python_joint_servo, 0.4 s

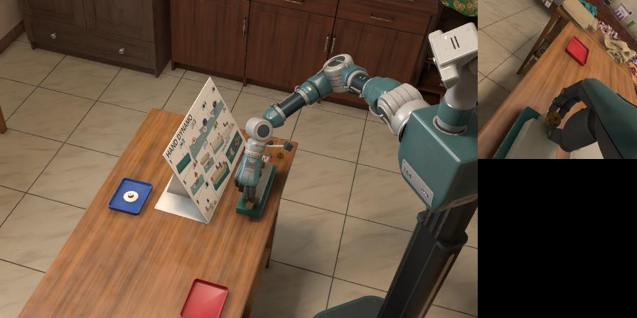R joints -21 70 -4 100 98 -45 -60, 384 -359 88, 0 -1 -100, 61 79 -1, 17, tips 16 32 124, 24 64 125, 6 63 125, -10 41 57, -22 41 52. Torso joints 803. Base. Camera 969 752 1481, -31 -64 -70, -92 38 6
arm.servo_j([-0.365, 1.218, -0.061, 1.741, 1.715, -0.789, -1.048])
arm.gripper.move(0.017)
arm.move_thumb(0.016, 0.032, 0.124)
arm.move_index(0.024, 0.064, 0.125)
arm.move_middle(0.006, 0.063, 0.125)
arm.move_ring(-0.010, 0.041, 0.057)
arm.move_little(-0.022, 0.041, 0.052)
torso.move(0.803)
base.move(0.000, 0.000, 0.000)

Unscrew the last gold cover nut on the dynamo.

arm.servo_j([0.171, 1.075, -0.366, 1.463, 1.721, -1.476, -1.787])
arm.gripper.move(0.002)
arm.move_thumb(0.015, 0.046, 0.119)
arm.move_index(0.022, 0.054, 0.122)
arm.move_middle(0.006, 0.055, 0.122)
arm.move_ring(-0.010, 0.044, 0.055)
arm.move_little(-0.022, 0.042, 0.051)
